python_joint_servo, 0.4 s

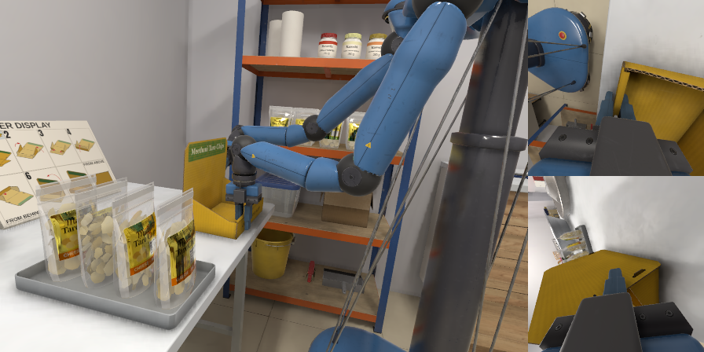R joints 11 36 51 55 -94 -9, 640 -137 875, 5 82 -57, 0 -57 -82, 0. L joints -20 12 88 1 -102 110, 471 70 771, -5 0 -100, 100 0 -5, 14. Torso joints 662. Base. Camera 235 842 1092, 23 -95 -21, -97 -25 8
right.servo_j([0.186, 0.634, 0.887, 0.952, -1.645, -0.150])
right.gripper.move(0.000)
left.servo_j([-0.347, 0.203, 1.533, 0.020, -1.785, 1.921])
left.gripper.move(0.014)
torso.move(0.662)
base.move(0.000, 0.000, 0.000)

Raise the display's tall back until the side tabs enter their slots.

right.servo_j([0.186, 0.638, 0.856, 0.945, -1.683, -0.168])
left.servo_j([-0.343, 0.211, 1.500, 0.024, -1.776, 1.922])
left.gripper.move(0.000)
